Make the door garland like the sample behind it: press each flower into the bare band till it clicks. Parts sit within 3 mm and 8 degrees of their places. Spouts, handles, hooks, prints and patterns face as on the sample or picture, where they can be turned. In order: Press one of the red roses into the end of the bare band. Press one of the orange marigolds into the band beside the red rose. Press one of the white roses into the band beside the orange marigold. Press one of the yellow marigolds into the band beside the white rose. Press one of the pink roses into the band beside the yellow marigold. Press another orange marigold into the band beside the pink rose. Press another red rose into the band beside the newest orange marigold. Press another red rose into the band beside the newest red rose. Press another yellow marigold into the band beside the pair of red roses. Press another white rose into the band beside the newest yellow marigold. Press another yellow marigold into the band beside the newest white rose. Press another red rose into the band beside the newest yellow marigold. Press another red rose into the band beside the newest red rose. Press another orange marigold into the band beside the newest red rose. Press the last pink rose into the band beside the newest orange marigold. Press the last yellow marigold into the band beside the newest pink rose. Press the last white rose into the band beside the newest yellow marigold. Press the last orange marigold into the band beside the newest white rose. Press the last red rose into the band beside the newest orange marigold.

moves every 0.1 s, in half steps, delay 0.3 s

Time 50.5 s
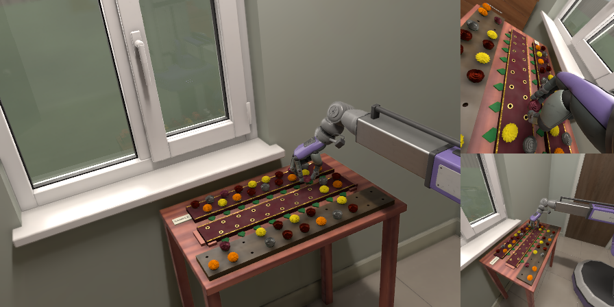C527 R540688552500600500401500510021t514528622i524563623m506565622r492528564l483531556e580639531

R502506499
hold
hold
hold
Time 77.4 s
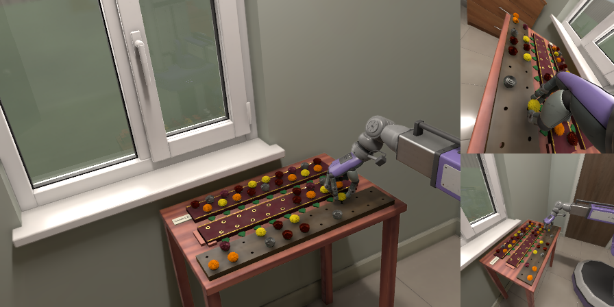C527 R559690529500600500401500510021t515528622i524564623m506565623r492530572l484531563e598640507

R399494534r500499496l500501498
R392496537t501513496i499493498m500493497r500500496
R394498536t501515495i499492498m500492497r500500496
R405502532t501517494m499491497l501500499
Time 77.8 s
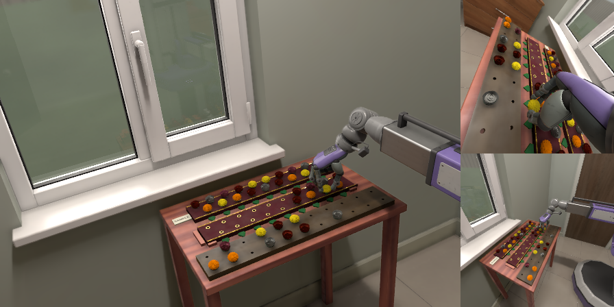C527 R545685534501600499401501510021t515528622i524564623m506565623r492528568l483530559e582637514

R418508527r500500497
R444518517
R469526509i498492498r500501498
R489524504t502513496i498493498m500492497l500500501
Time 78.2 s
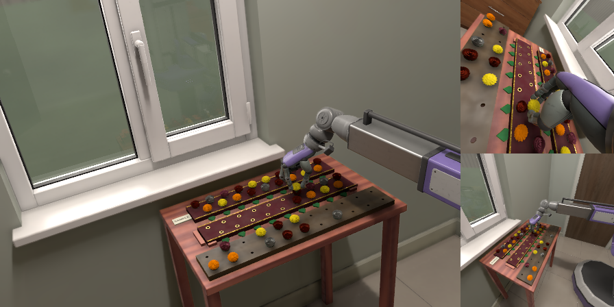C527 R524686541501600499401501510020t515529622i524564623m506565623r492528565l483531557e564637522

R498516501t501510497i499495499m500494498
hold
R501502497t501511497
hold
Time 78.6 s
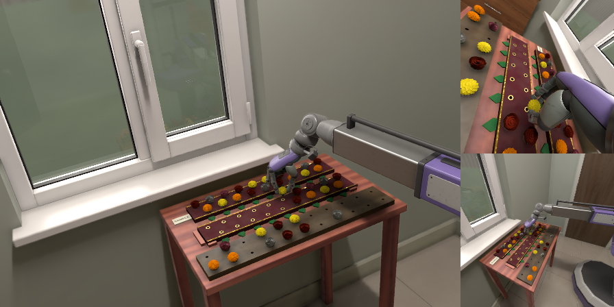C527 R517691543500600499401500510021t515529622i523564623m506565623r492529564l483531556e560642523

hold
hold
Rt501516494i498491497m500491496
R504500499t501518494m500490496
